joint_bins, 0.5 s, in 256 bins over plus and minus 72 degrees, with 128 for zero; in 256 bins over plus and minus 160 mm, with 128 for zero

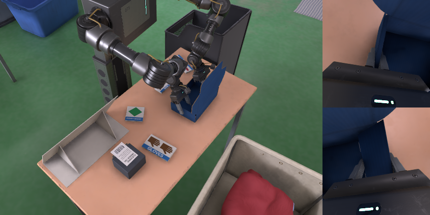R joints 80 3 -120 100 -71 -43 11, 498 -81 49, 48 -8 -88, -2 -100 8, 66. L joints 80 16 -124 104 -52 -45 -8, 510 141 32, 47 -1 -88, -3 -100 0, 9. Torso joints 815. Base. Camera 934 -928 1252, -36 51 -78, 82 57 -1

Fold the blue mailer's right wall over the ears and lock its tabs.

128 136 129 134 140 124 121 124 128 129 128 129 128 128 128 14 128 128 128 128
